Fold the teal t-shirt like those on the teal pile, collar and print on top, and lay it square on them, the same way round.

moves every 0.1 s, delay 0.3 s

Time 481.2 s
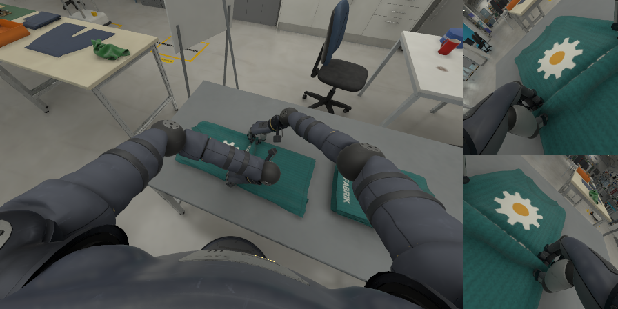C557 R528666376499600500406499535004t516541622i522560625m505560624r487557622l472558609e575587302 L505666326500600501588501453005t517458621i521438624m504437624r487441621l472439610e456587320 E508557

Rt503525488r501498500l500499500 Lt502478489l500501500
Li499516494
Rm500492497 Lr500501500
Ri499483494r500498499 Lt502477489
hold
Ri499482493r500498499
R503503500t503526488 L501501500i499517494m500508497r500501500l500501500
R503499500m500492497l500499500 L500498500
R502494500r500498500 L500493500499500500500
R501488501t503526487i500481493m501491497r500497500 L500487500m501508497
R501482501 L500482499499500500500r500501500
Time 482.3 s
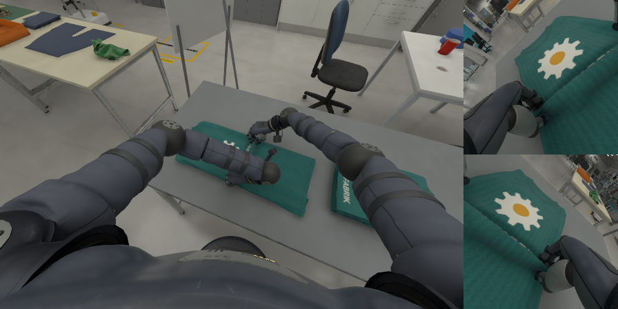C557 R528666376500600500406500535004t516541622i520560625m504559625r487556622l472557609e576587302 L505666326500600501588500453005t517458622i522438625m504438625r487442622l472441610e456587320 E508557

R501478500t503527487l501499500 L500479499
R500477500 L500478500m500508497
R501478500i501480492m500491496r500498499 L500478500
R500478500l500499500 L500478499e497487506
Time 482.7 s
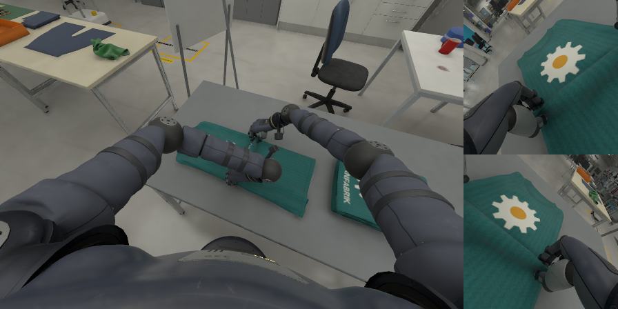C557 R528661375500600500406500535003t516540623i519560626m504558625r487555622l472556609e579585302 L505661325500600500588500453004t517458622i522438625m504439625r487443622l472441610e455585321 E508557

R500478500t503528486i499480492 L500478500
R500478500e508485503 L499478500t502476489
R501477500 L499478499
R500477500 L500478499t502476488i498518494r500501500l501501500e498486505
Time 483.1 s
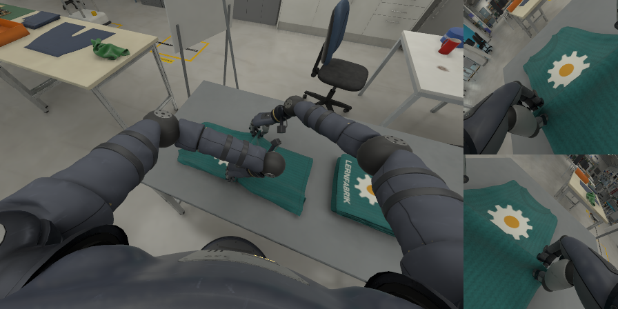C557 R528650375500600500406500535003t517540623i524559626m504558625r487554622l473554609e585579302 L505650325500600499588500452004t517458622i522438625m504439625r487443622l472441610e453579323 E508557

R499478500 L500478500m501509497r500502499e500478507
R500478501 L500477500i499519493e502474507
R500478500 L500478499t502476488l500501500e504474506
R500477500 L500478499m500509496e502471506
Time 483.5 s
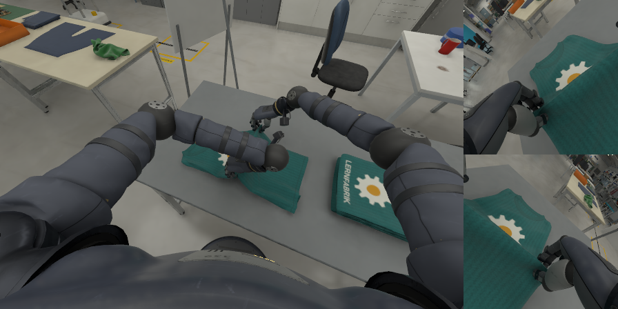C557 R528642375500600500406500535003t516540623i521560626m504558625r487554622l473554609e588574303 L505642325500600499588500453004t517457622i521438625m504439625r487443622l472442610e452575325 E508557

R501478500 L500478500t502475487i498519493r500501500e502470505
R500477500 L500478500e502469504
R500478500 L500478499e504471502
R500477500 L500477499e503469502
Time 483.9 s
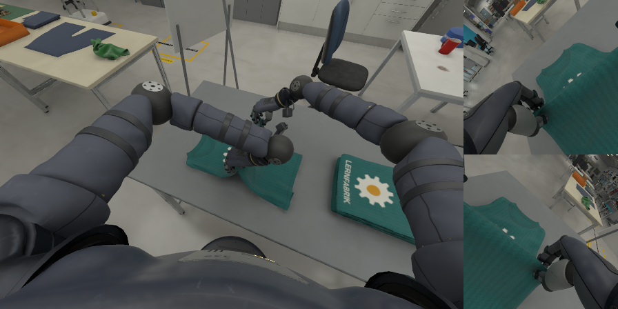C557 R528631376500600500406500535003t516540623i521560626m504558625r487554622l473554609e591568303 L505631325500600500588500453004t517458622i522438626m504439625r487444621l473443610e454560328 E508557

R500477500e502493501 L500477499e502468500
R500478500e502489501 L500478500e502469498
R500478500 L500478500e503468497
R500478500 L500478500e502468496
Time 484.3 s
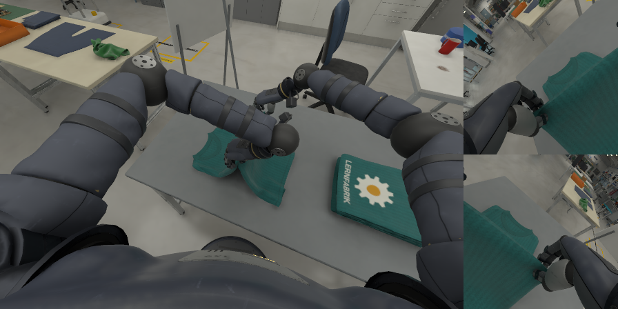C557 R529622376500600500406500535003t516540623i521560626m504558625r487554622l473554609e592564303 L505622325500600500588500452004t516458622i520438626m504439625r487445622l473443610e455547329 E508557

R500478499 L500478500e501469495
R500477500 L500477500e501469494
R500477500 L500477499e502468492
R500478500 L500478499e501472492
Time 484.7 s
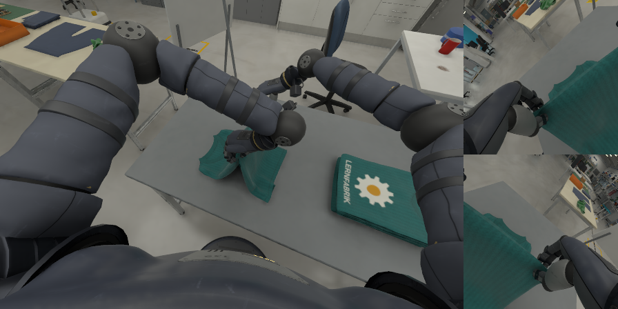C557 R528612376500600500406500535003t516540623i521560626m504558625r487554622l473554609e594558303 L505612325500600499588500452004t516458622i520438626m504439625r487445622l473443610e456534327 E508557

R500478500 L500478499e498477493
R500477500 L500478500e498477492
R499478500 L500477500e498476491
R499478500 L500477500e496480492
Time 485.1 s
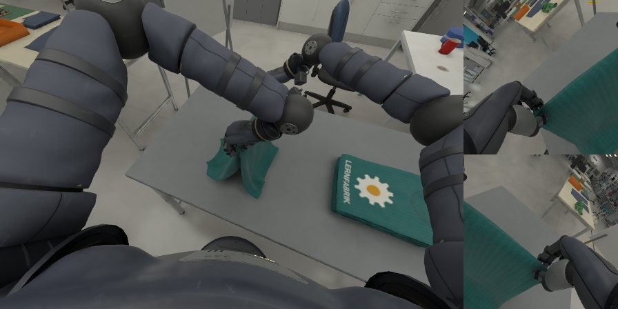C557 R529603376500600500406500535003t516540623i521560626m504558625r487554622l473554609e594553304 L505603325500600499588500453004t516458622i520438626m504439625r487445622l473443610e456522324 E508557

R500477499 L500477499e496482492
R500477500 L499478500500501500500e497478489
R500477500 L500478500e498477488
R500477500 L500478499e498479488
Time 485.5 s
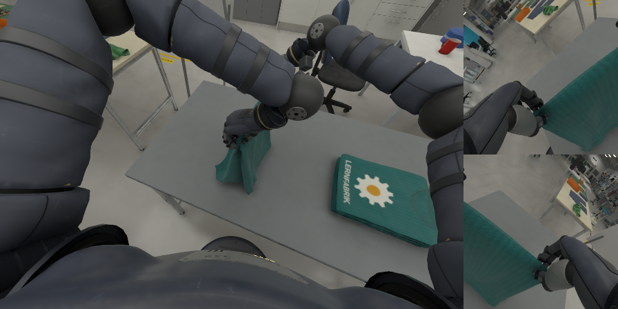C557 R528594376500600500406500535003t516540623i521560626m504558625r487554622l473554609e594549304 L505593325500600499588500452004t516458622i520438626m504439625r487445622l473443610e455513320 E508557

R500478500 L500477499e498478487
R500478500 L500477500e497479487
R500478499 L500478500e496484490
R500479499 L500479500r500501500e495490493
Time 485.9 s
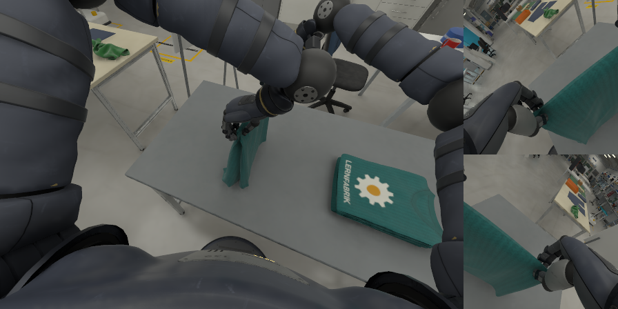C557 R529584376500600500406500535003t516540623i521560626m504558625r487554622l473554609e593544304 L505584325500600499588500452004t516458622i520438626m504439625r487445622l473443610e455504315 E508557

R500481500 L500481500500501500500e496489491
R500485500 L499485500e498487489
R500488500 L499489500e500487489
R500492500 L500493499e501491492
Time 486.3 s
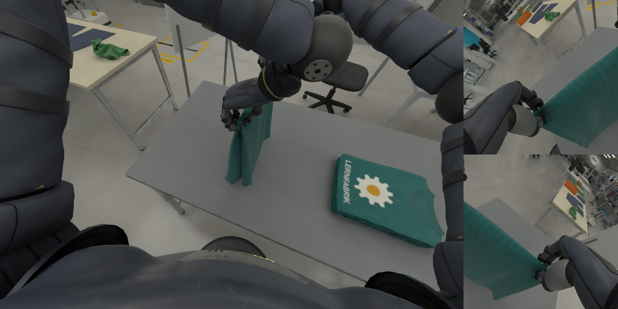C557 R529576376500600500406500535003t516540623i521560626m504558625r487554622l473554609e592541304 L505576325500600499588500452004t516458622i520438626m504439625r487445622l473443610e454499312 E508557

hold
L500499500
hold
hold
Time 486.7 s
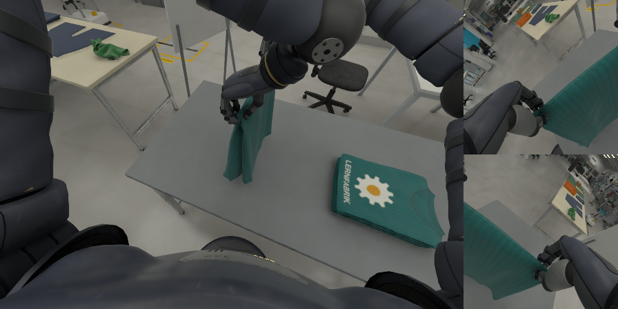C557 R529570376500600500406500535003t516540623i521560626m504558625r487554622l473554609e591538304 L505570325500600500587500451004t516458622i520438626m504440625r487445622l473443610e453494308 E508557

hold
hold
hold
hold
